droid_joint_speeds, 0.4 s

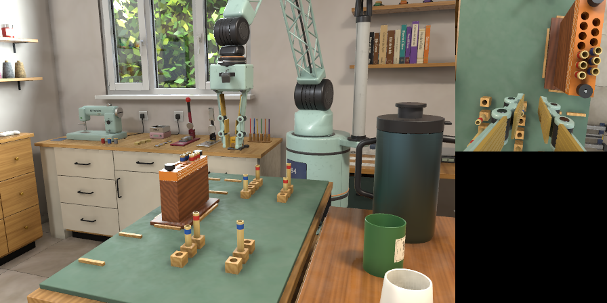R joints -21 25 116 -1 38 -11, 639 230 226, 2 -1 -100, 55 -84 2, 30. Torso joints 175. Base. Camera 1357 1271 453, -55 -81 -20, -83 56 -3

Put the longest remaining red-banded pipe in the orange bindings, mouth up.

[-0.21, -0.14, 0.47, 0.00, -0.34, -0.26, 0.83, 0.000, 0.000, 0.000, 0.000]
